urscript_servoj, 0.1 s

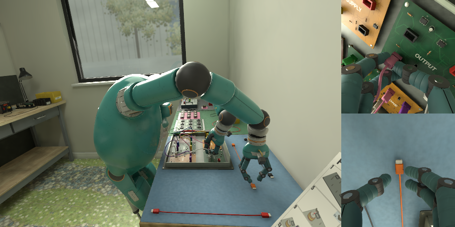R joints 120 69 -124 94 -69 54 37, 517 -301 43, 0 1 -100, -100 0 0, 20, tips 0 -19 146, 12 18 146, -12 18 147. L joints 117 6 -104 65 -57 89 13, 366 -70 31, -32 36 -87, 39 -79 -47, 0, tips 0 1 140, 12 -20 149, -12 3 141. Torso joints 438. Base. Camera 305 -937 501, -13 95 -28, 99 11 -8
servoj([2.0902, 1.2003, -2.1578, 1.6457, -1.2044, 0.9495, 0.6435]) # right
rq_move(214) # right
set_thumb([0.000, -0.019, 0.146]) # right
set_index([0.012, 0.018, 0.146]) # right
set_middle([-0.012, 0.018, 0.147]) # right
servoj([2.0458, 0.1013, -1.8127, 1.1376, -1.0001, 1.5591, 0.2245]) # left
rq_move(255) # left
set_thumb([0.000, 0.001, 0.140]) # left
set_index([0.012, -0.020, 0.149]) # left
set_middle([-0.012, 0.003, 0.141]) # left
set_torso([0.438])
set_base([0.000, 0.000, 0.0000])

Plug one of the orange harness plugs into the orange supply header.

servoj([2.0934, 1.2021, -2.1566, 1.6444, -1.2037, 0.9523, 0.6416]) # right
set_thumb([0.000, -0.020, 0.146]) # right
servoj([2.0349, 0.1056, -1.8204, 1.1494, -1.0088, 1.5410, 0.2257]) # left
set_thumb([0.000, -0.018, 0.128]) # left
set_index([0.012, 0.016, 0.132]) # left
set_middle([-0.012, 0.015, 0.134]) # left
set_base([0.000, 0.000, 0.0003])
